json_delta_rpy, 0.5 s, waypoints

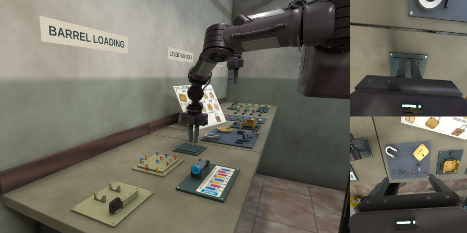R 417 -318 286, 0 0 -100, 0 -100 0, 110. L 520 -57 35, -1 0 -100, -100 2 1, 13. Base. Camera 185 856 325, 42 -89 -19, -90 -43 3

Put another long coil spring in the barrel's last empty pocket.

{"right": {"position": {"x": -0.1, "y": 1.1, "z": 0.3}, "rotation": {"roll": -0.1, "pitch": 0.0, "yaw": 0.0}}, "left": {"position": {"x": 0.5, "y": 0.3, "z": -8.3}, "rotation": {"roll": -0.2, "pitch": -0.2, "yaw": 0.0}}}
